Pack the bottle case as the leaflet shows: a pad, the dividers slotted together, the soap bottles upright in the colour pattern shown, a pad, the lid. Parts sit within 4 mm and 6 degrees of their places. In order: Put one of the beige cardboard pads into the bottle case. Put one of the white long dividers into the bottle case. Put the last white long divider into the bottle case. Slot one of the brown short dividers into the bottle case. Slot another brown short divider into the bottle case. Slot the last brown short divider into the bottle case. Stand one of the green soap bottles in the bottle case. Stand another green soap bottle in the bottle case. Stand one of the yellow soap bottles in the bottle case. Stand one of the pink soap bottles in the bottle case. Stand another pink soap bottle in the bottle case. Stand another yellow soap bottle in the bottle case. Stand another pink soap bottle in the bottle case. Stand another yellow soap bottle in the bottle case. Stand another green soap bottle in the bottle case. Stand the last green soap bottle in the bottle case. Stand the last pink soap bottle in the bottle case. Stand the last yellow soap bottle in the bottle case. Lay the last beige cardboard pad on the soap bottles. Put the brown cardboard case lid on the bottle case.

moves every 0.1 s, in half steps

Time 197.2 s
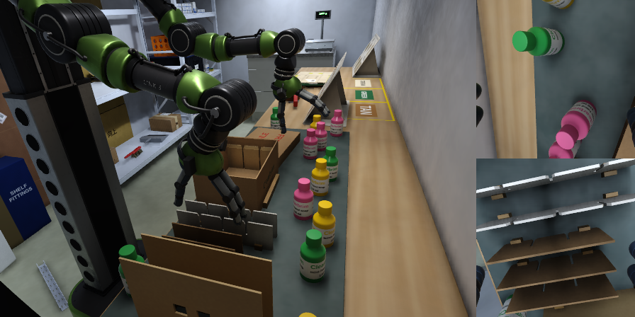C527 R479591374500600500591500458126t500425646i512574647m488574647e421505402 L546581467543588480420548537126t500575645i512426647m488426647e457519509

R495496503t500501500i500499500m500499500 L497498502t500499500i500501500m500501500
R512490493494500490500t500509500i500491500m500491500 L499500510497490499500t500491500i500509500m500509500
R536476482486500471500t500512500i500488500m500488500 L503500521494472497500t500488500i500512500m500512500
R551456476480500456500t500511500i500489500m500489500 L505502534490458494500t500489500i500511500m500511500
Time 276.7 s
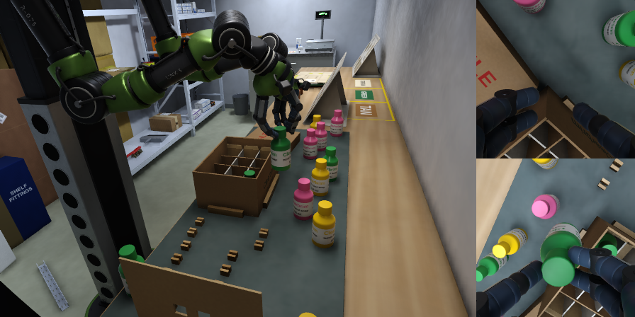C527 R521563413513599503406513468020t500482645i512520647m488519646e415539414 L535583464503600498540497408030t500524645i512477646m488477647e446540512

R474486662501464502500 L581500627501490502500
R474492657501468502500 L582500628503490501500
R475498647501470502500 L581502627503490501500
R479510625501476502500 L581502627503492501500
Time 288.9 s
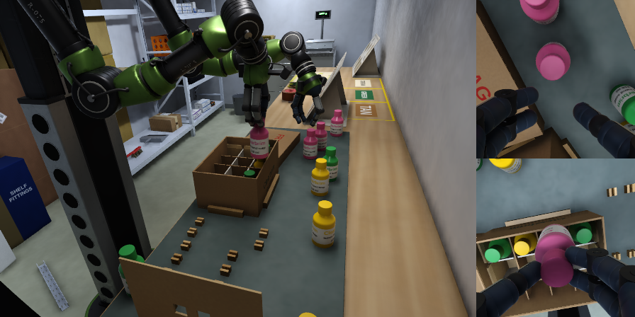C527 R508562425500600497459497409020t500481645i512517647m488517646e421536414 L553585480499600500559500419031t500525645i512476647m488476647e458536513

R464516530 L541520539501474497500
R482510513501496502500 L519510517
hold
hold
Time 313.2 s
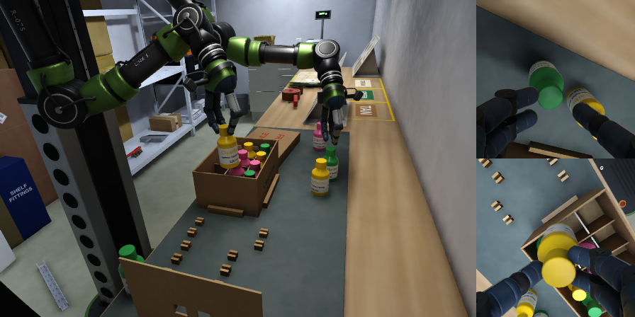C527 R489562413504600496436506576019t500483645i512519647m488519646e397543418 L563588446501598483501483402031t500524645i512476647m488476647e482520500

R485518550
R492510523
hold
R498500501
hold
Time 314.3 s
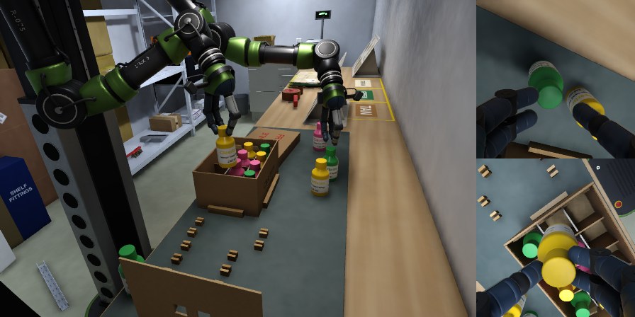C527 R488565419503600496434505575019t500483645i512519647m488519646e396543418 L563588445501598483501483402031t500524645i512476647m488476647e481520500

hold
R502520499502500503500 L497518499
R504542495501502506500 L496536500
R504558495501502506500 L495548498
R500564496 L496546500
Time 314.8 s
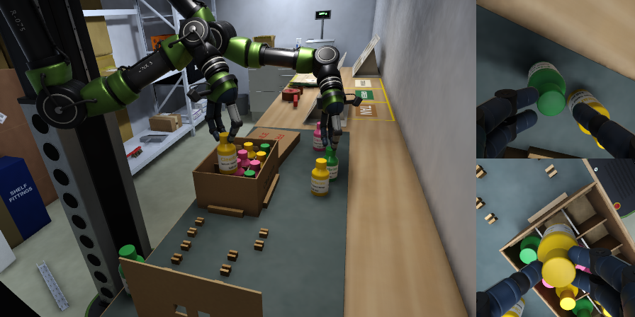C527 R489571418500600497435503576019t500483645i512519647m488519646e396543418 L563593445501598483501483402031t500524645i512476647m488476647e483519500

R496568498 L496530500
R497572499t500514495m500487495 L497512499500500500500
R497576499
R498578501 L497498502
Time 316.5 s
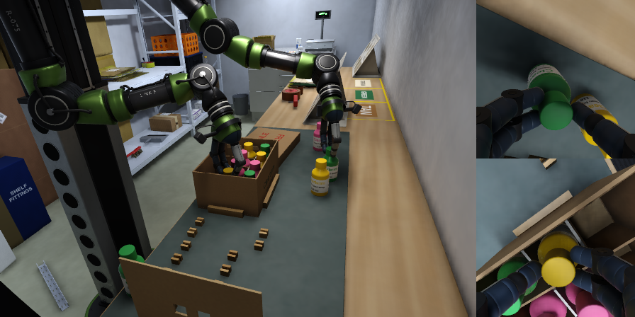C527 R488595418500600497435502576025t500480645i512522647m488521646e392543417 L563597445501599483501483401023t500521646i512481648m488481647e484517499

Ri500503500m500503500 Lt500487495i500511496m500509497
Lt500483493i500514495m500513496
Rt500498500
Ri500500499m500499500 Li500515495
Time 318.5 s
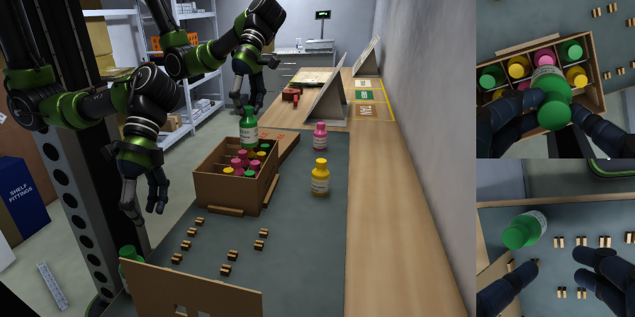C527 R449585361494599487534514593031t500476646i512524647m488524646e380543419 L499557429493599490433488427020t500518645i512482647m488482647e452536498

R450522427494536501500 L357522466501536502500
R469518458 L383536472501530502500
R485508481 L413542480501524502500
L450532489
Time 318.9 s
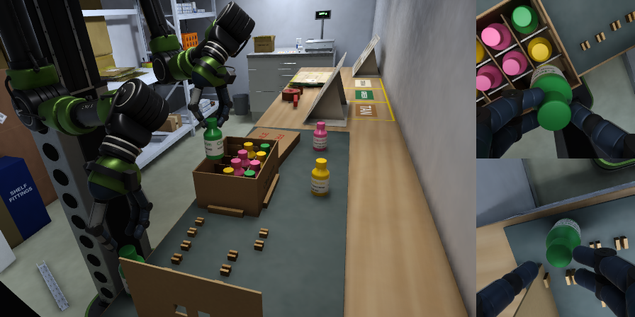C527 R443588351492599486548516586031t500476646i512524647m488524646e382543419 L478562423491599493420489441020t500518645i512482647m488482647e443538499

L476516498
hold
hold
hold
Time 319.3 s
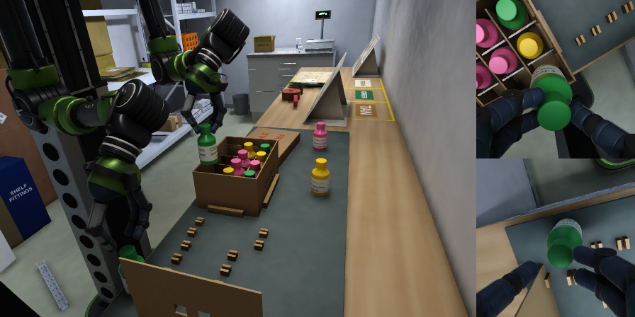C527 R443588351491599486548517586031t500476646i512524647m488524646e382543419 L475565423490599493419488443020t500518645i512482647m488482647e441539499

R498516501497502499500 L497518502
R498534501 L495538503499500498500t500486495i500516494m500514495
R498546501 L492552502
R499542503 L492554502
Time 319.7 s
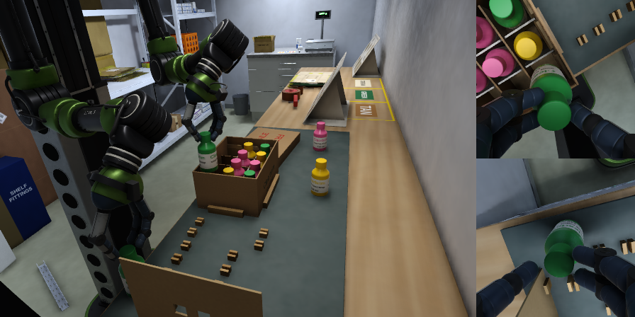C527 R443594351491598485549518586031t500476646i512524647m488524646e382543419 L474571423491599493419488443020t500518645i512482647m488482647e440539501

R499528503 L494554501
L496556500
L498560501
L498566501
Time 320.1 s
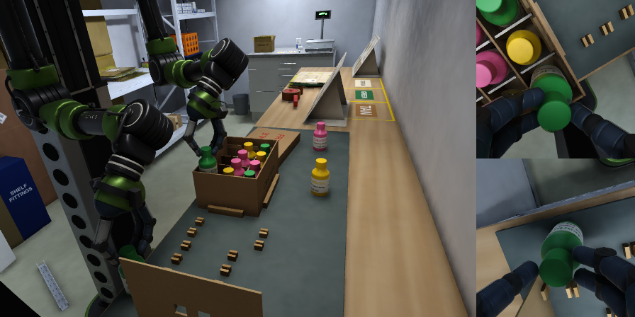C527 R443596351491598485549518586031t500476646i512524647m488524646e382543419 L474580423491599493419488443020t500518645i512482647m488482647e438540502

L499568503
L499566503
L499554503
L498540504
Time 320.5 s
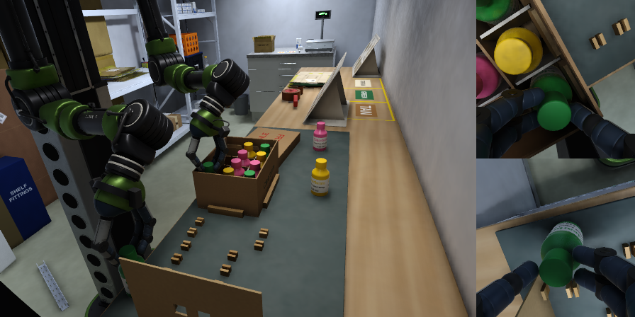C527 R443596351491598485548517586031t500476646i512524647m488524646e382543419 L474593423491599493419488443020t500518645i512482647m488482647e438540503

L497522502
hold
L498502501
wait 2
Rt500504500i500495500m500496500 Lt500490497i500512495m500510496
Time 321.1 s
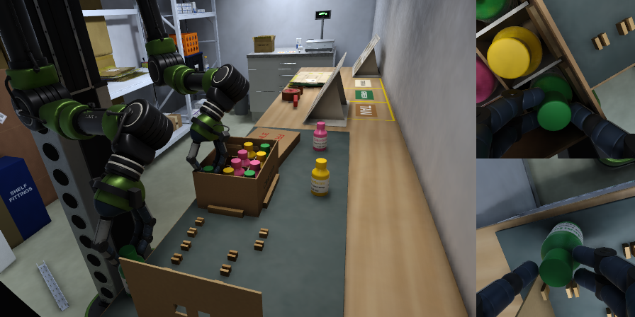C527 R443596351491598485548517586031t500476646i512524647m488524646e382543419 L474595423491599493419488443020t500518645i512482647m488482647e438540503

Rt500505500i500494500 Lt500497499i500504499m500504499
Rt500505500i500494500m500496500 Lt500501500i500499500m500499500
Ri500494499m500495500 Lt500502500i500498500m500498500
Rt500500499i500499499 Lt500503500i500497500m500496500
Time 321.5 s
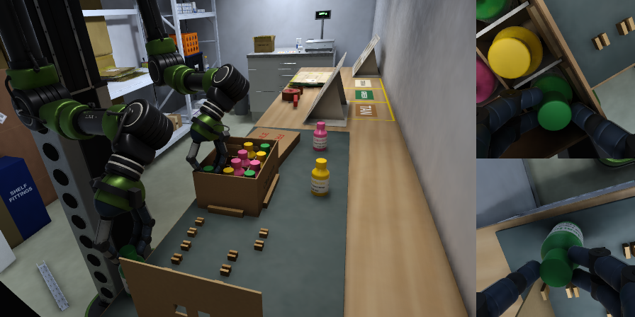C527 R443596351491598485548517586023t500479646i512519647m488519647e382543419 L474595423491599492419488443024t500521645i512480647m488480647e438540503

Rm500495500 Lt500503500i500497500
Rt500507498i500494498m500497499 Lt500503500i500497500m500497500
Rt500514496i500490497m500494498 Lt500503500
R498494504499500498500i500490497m500494497 L498494501t500503500
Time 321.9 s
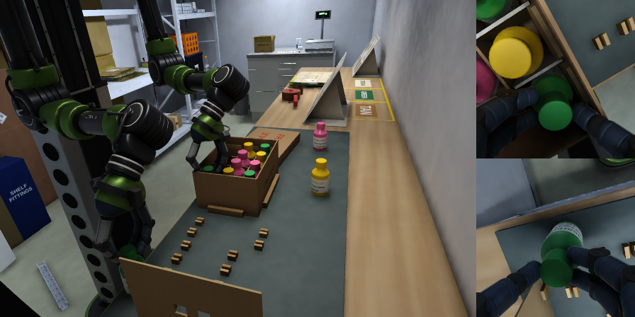C527 R443596351491598485548517586021t500481645i512518647m488519647e382543419 L474595423491599492419488443028t500522645i512477647m488477647e438540503

R499474510498506488500i500490497m500492497 L498472501t500503500
R503452521497512474500 L503448505
R514438549499524450500i500489497 L528442525502490499500t500501500i500499500
R522436579503534432500t500511496m500491497 L560454553502478499500t500500501
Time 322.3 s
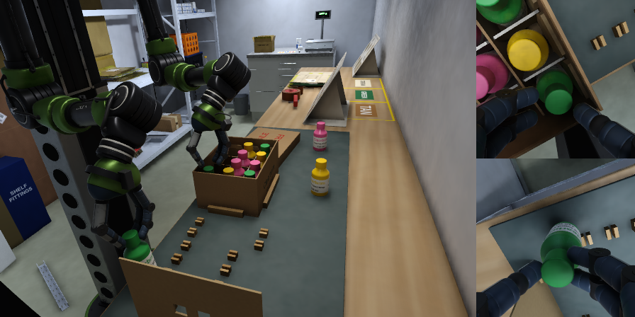C527 R445589356510598484559508580020t500481645i512519647m488519647e377543422 L477588425492599493420489441031t500525645i512476647m488477647e438540504

R531440604510544421500t500513495i500487496m500489496 L589470576504464500500
R538444616520552417500t500514494i500486495m500488495 L606480589504456500500
R543448625533560419500t500515494m500487495 L613488594504450500500i500501499
R546454630544566424500i500485495 L616492595504448500500
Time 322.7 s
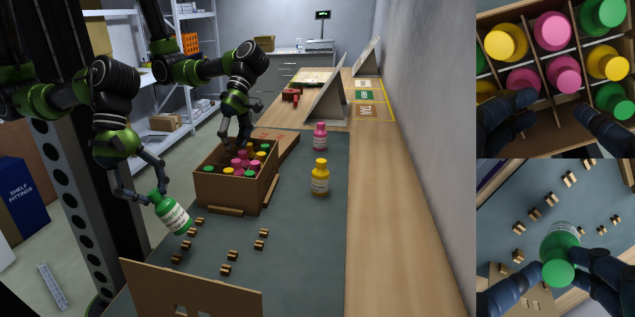C527 R453579376550585485575466556020t500482644i512519647m488519646e361539428 L495584440493599493439490421031t500525646i512476647m488477647e440541508

R549456635557572433500t500514495 L616494595506444499500
R552458641566576442500 L616494595506442499500
R555458646576580455500 L616496595506442499500
R556460648582582470500 L616498595505440497500
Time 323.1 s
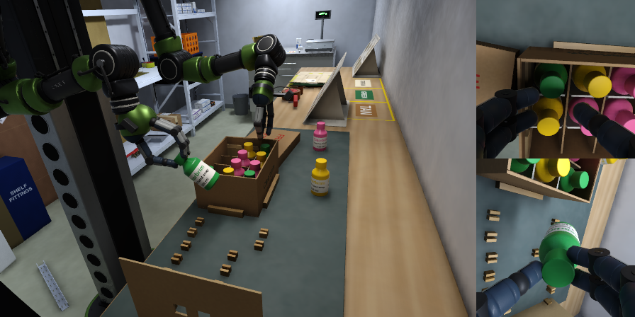C527 R463571401570570485570429499019t500482644i512519647m488519646e352537423 L516583456495600493470492405031t500525646i512477646m488477647e445540511

R560462650586580486500 L616500595507440496500
R560464650586578502500 L617500597508440498500
R562466651584574519500 L618500594506442499500
R562468651581570534500 L616502595505442497500
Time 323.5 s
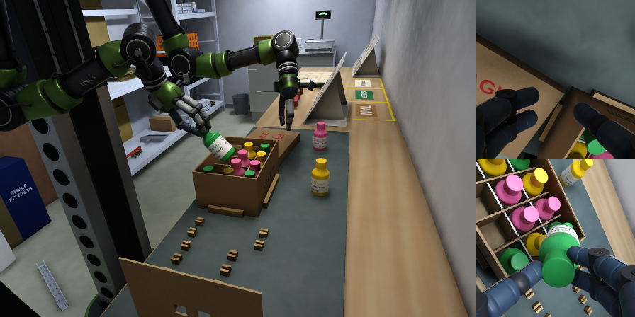C527 R473566426562578489555447435019t500482644i512518647m488519646e364540415 L537584473497600496505496400031t500525646i512477646m488477647e453538513

R564470650573562551500 L616504595505444497500
R564474645563554563500 L616506595505446497500
R562482637549542571500 L613508590505450497500
R557492624535534574500 L606510585505456497500
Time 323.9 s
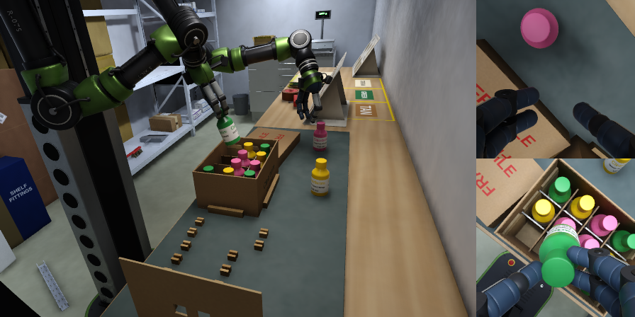C527 R484563452527596505539494408019t500482644i512519647m488519646e393543418 L557585489499600498537498407031t500525646i512477646m488477647e464534516

R544504594522524568500 L587516572505464497500
R529512564512516558500 L567518557503474498500
R514512533506508535500 L537512532503484498500
L514504513
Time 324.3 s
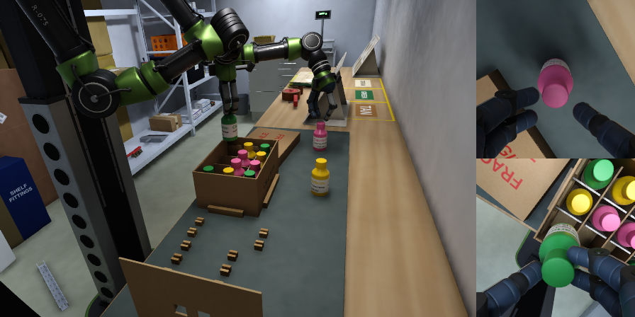C527 R489565463497599511529511405020t500482645i512519647m488519646e414539422 L569588499499600499551500414031t500525646i512477646m488477647e473529518

L500498500
hold
hold
L499498498
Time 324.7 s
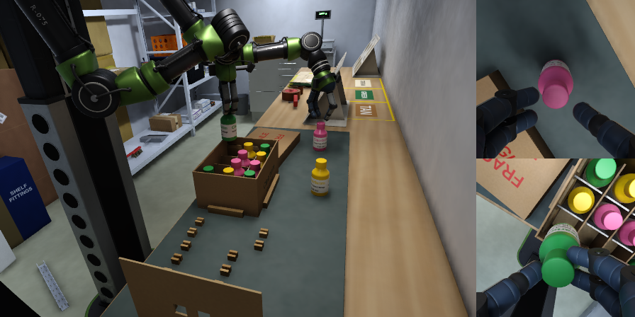C527 R488565463496599511529512405020t500482645i512519647m488519646e415539423 L569588499500600500551500414031t500525646i512477646m488477647e473529518

hold
L501498497
R499500498t500513496i500485494 L500498496
hold
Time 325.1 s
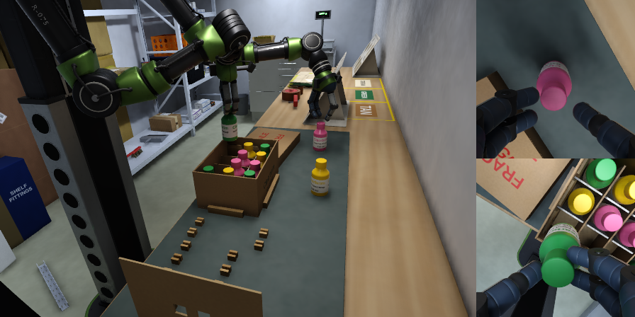C527 R489565463496599511529512405020t500482645i512518647m488518646e415539423 L569588499500600500551500414031t500525646i512477646m488477647e474528518

hold
L497498499
hold
hold
R497520499 L497514499
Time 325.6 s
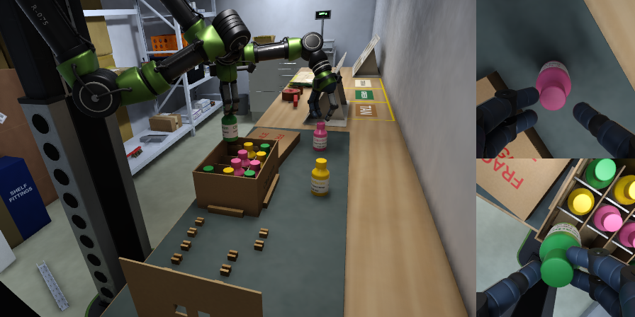C527 R489565463497599511529512405020t500481645i512518647m488518646e415539423 L569589499500600500551500414031t500525646i512477646m488477647e474528518

R496542500501502497500 L496532500
R494560501 L496542500
R495562503 L496540500
R497566502 L497526499
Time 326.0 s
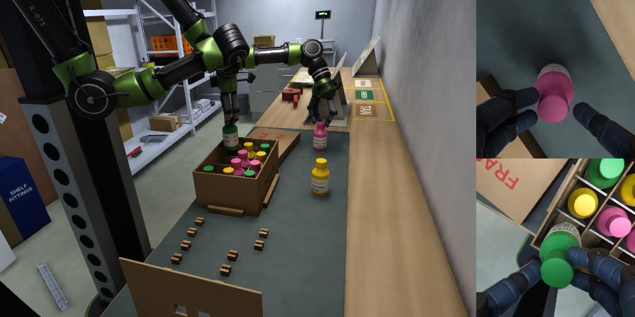C527 R488574463497599511529512405020t500481645i512518647m488518646e412539422 L569595499500600500551500414031t500525646i512477646m488477647e474528518

R496570500
R497576499
R497576499
R497566499
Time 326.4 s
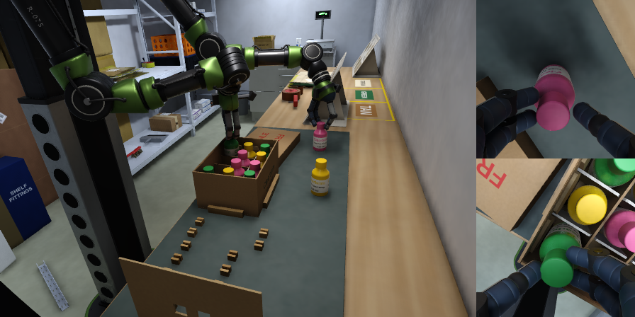C527 R488586464497599511529512405020t500481645i512518647m488518646e410540422 L569597499500600500551500414031t500525646i512477646m488477647e475528518

R496552498
R496530498
hold
hold
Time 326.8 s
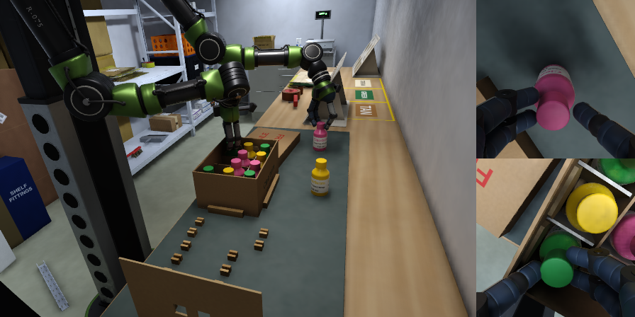C527 R488595464497599511529512405020t500481645i512518647m488518646e410540422 L569597499500600500551500414031t500525646i512477646m488477647e475528518

hold
R497498499
hold
R496498500 L495498498
hold
R495498498
hold
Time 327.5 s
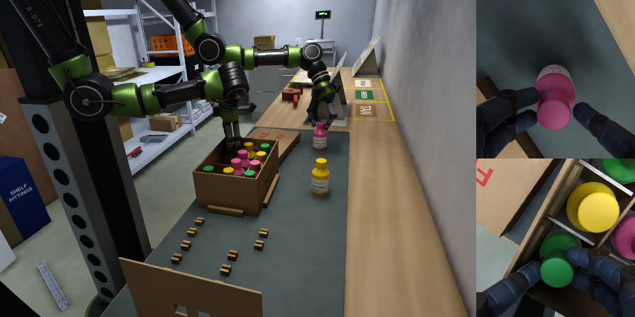C527 R488595464498599511529512405020t500481645i512518647m488518646e410540422 L569597499500600500551500414031t500525646i512477646m488477647e474528518

hold
hold
Rt500511496i500489496m500490496 Lt500495500i500504500m500505500
Rt500504499i500496499m500497499 Li500505500
Rt500499500i500501500m500501500 Lt500494500m500505500
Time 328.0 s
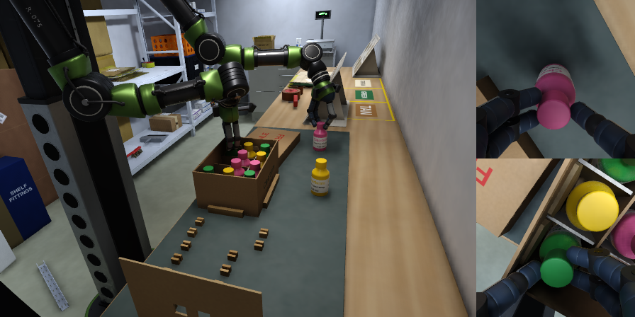C527 R488595463498599511529512405022t500480645i512519647m488519646e410540422 L569597499500600500551500414023t500521646i512480647m488480647e474528518

Rt500498500i500502500m500502500 Lt500494500i500505500m500505500
Rt500497500i500503500m500503500 Lt500499500i500501500m500501500
Rt500497500i500503500m500503500 Lt500493497i500505498m500505498
Rm500503500 Lt500488494i500509496m500510496
Lt500483492i500513495m500513495
R497494499i500502500m500501500 L497496499t500484494
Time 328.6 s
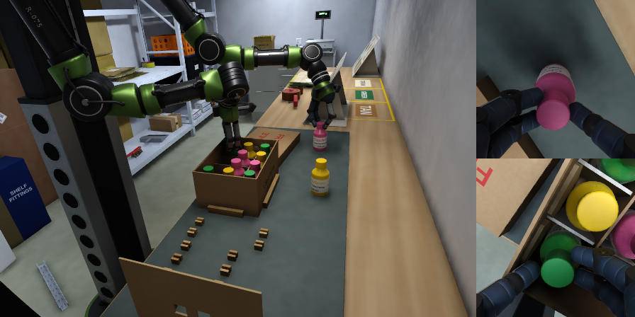C527 R488595463498599511529512405029t500477645i512522647m488523646e410540422 L569597499500600500551500414020t500518645i512481646m488482646e474528518

R497470499m500499500
R504446495500504500500m500499500 L495490498t500486495
R537440477498522501500t500499500m500499500 L492464498500502500500
R576450455497542502500m500501500 L484432493500508500500
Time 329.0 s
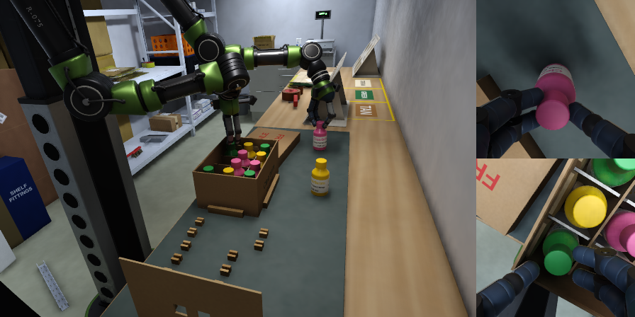C527 R490588463498599511525511404030t500476645i512524647m488522646e411540422 L568595499500600500551500414019t500518645i512481646m488482646e474528518

R609466436495562503500i500500499 L461404476502516499500
R624480427493574504500 L432392458502524499500
R630488422492584502500 L403400442500532500500
R632492421492588502500 L384414433501536502500
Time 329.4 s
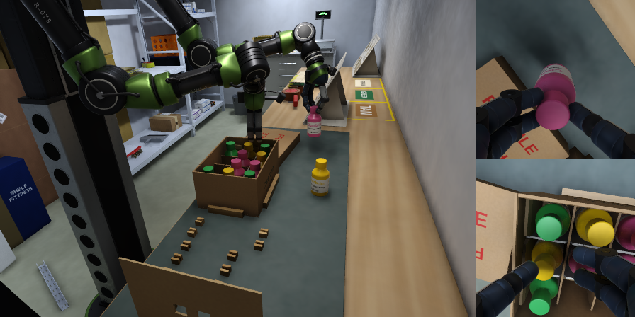C527 R508584453499600509490508401031t500476645i512524646m488523646e422536420 L561580494501600501542500409019t500518645i512481646m488482646e466533517

R634496420491590500500 L371430426501538502500
R635500421491590500500 L366442422501538502500
R631506423491584500500 L363454421501540502500
R624510427491576500500 L362462419501542502500
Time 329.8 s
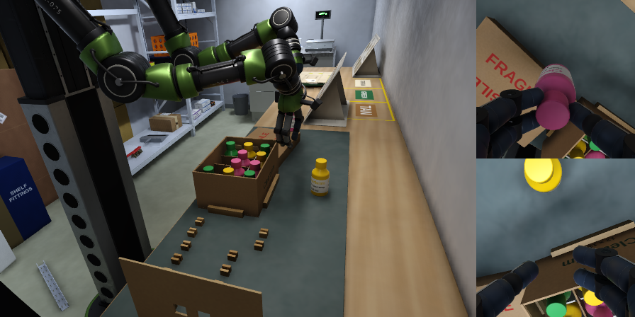C527 R535584437499600503435502424031t500476645i512524646m488523646e437529418 L537568480501600501517501401019t500518645i512481646m488482646e452538514

R603518439493562499500 L360468419501542502500
R579522453495546498500 L360472419501542502500
R546516472496528498500 L360478419501540502500
L360484419501538502500
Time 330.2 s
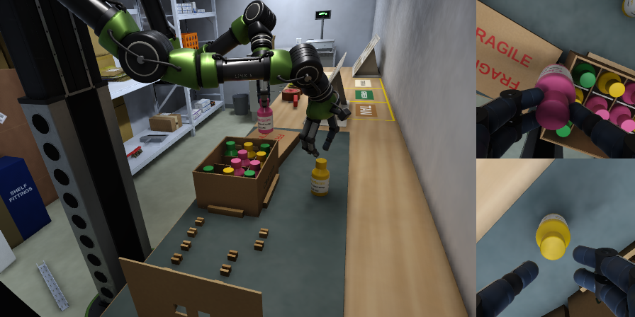C527 R551587428499600501415499447031t500476645i512524646m488523646e450519417 L513563466502600502492502400019t500518645i512481646m488482646e440541513

L361492420501536502500
L367500424501532502500
L387512435499526503500
L411520449499520503500
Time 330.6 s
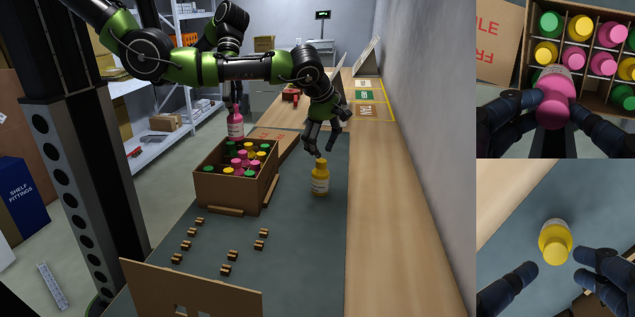C527 R551587427500600500414500449031t500476645i512524646m488523646e450518417 L490562453502600503473503404019t500518645i512481646m488482646e431543515

L448518470499512503500
hold
L493502495
hold
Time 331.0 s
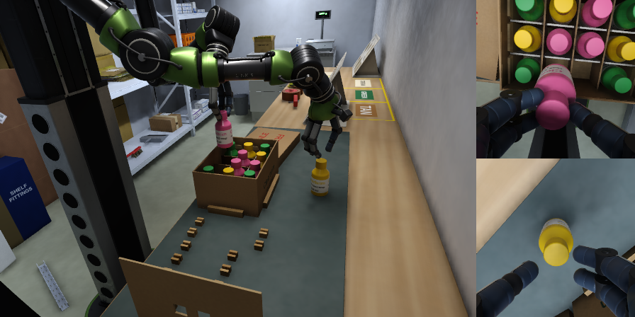C527 R551587427500600500414500449031t500476645i512524646m488523646e450518417 L484565449501600503468503405019t500518645i512481646m488482646e429543516

hold
R497518499 L494520501
R497536499 L493544504499500503500
R498548501 L493562504
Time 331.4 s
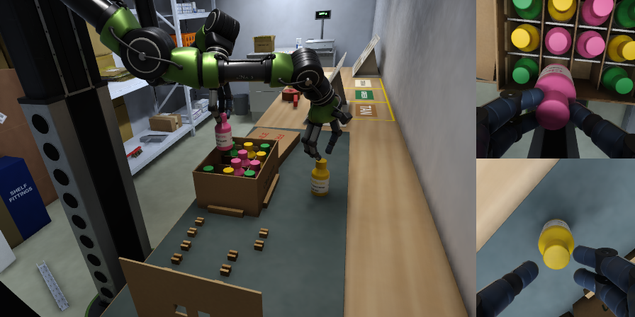C527 R551590427500600500414500449031t500476645i512524646m488523646e451517417 L484568449501600502468503405019t500518645i512481646m488482646e428543517

R498544501 L495566503
R497530499 L496568500
R497512499 L496572500
L496576500
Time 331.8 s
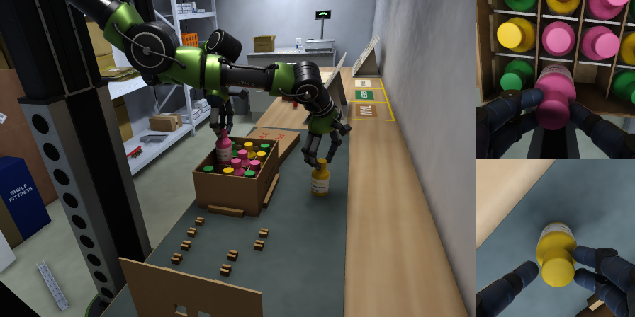C527 R552596427500600500414500449031t500476645i512524646m488523646e453515417 L483579449500600502468502405019t500518645i512481646m488482646e425543519

R496498500 L496578500
L496568500
L498554501
L498530501
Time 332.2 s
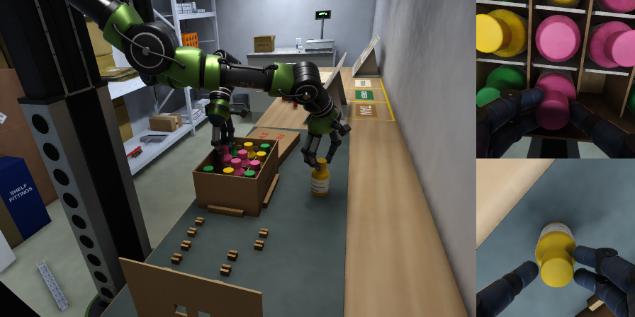C527 R551596427500600500414500449031t500476645i512524646m488523646e453516417 L483593449500600502468502405019t500518645i512481646m488482646e423543520

hold
L497502499
hold
hold
Rt500504500i500496500m500496500 Lt500490497i500510497m500510497
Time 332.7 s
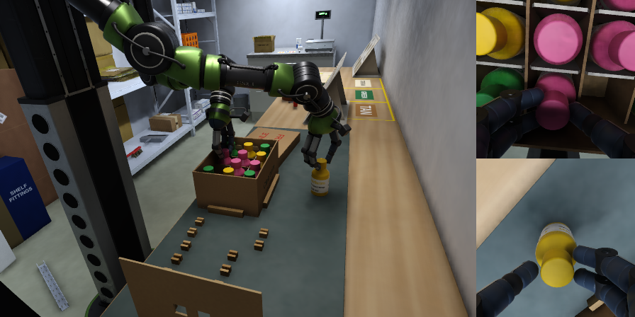C527 R551597427500600500414500449031t500476645i512524646m488523646e453516417 L483595449500600502468502405019t500518645i512481646m488482646e423543521

Rt500505500 Lt500496499i500503499m500503499
Ri500496500m500495500 Lt500501500i500499500m500499500
Rt500505500i500496500m500495500 Lt500502500i500498500m500498500
Rt500500499i500496500m500495500 Lt500503500i500497500m500497500
Rt500499500i500496500m500501500 Li500497500m500497500
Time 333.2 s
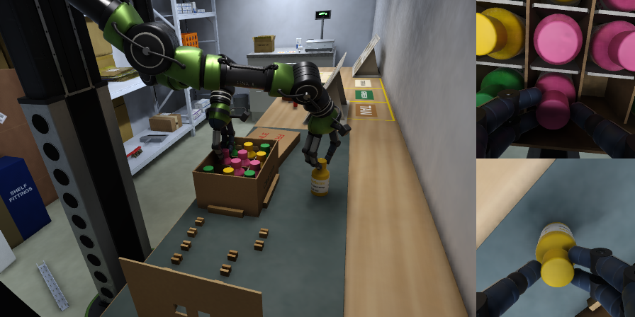C527 R551596428500600500414500449022t500480646i512519647m488519647e453515417 L483595449500600502468502405025t500521645i512479646m488479647e423543521

Rt500506498i500497499m500496499
Rt500514495i500494497m500492497 Lt500502500i500499500m500498500
R497494499t500516494i500492496m500490496 L498494501
R496474500500500488500t500511496i500493497m500491497 L498470501t500502500
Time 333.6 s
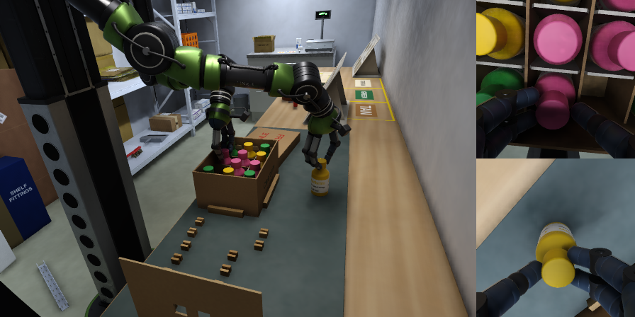C527 R551597427500600500414500449020t500482645i512519646m488519647e453516417 L483595449500600502468502405029t500523645i512477646m488477647e423543521

R489452501501500477500i500491498 L500444504498496501500
R468432504501500465500t500510497m500490497 L517432522494482506500
R448420506501498461500t500511496i500490497 L535436542489468513500
R429416508501496461500t500514495i500489496m500488496 L553442562483452519500
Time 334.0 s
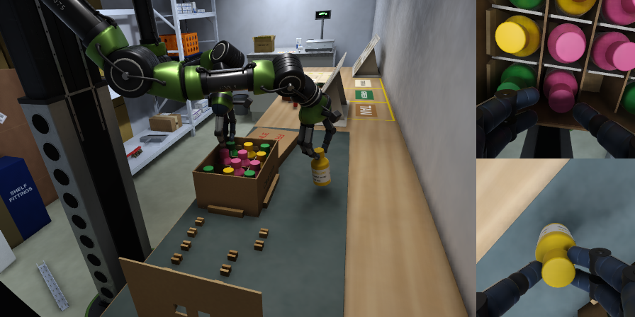C527 R548587428517599500416515449020t500482645i512519646m488518646e437529417 L486585452496600499476498403030t500524645i512477646m488477647e423543521

R407412511499488470500i500488496m500487496 L573442580478434526500
R389414515498480485500 L590442598472418532500
R376418517495470498500 L601444609468408537500
R369424517493464508500 L603448612468406537500
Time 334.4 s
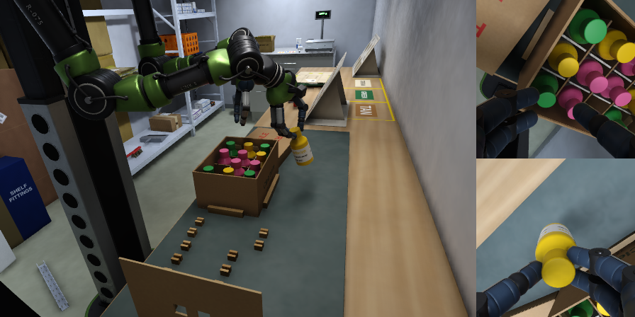C527 R533573430530595502422525442019t500482645i512519646m488518647e415539417 L498576465485597481515484403030t500524645i512477646m488477647e425543520

R365432517491458517500 L600456611470410536500
R360440517490456522500 L594464605472418532500
R357450519487452526500 L578482589477434524500
R355462520485452527500 L559494568485452518500
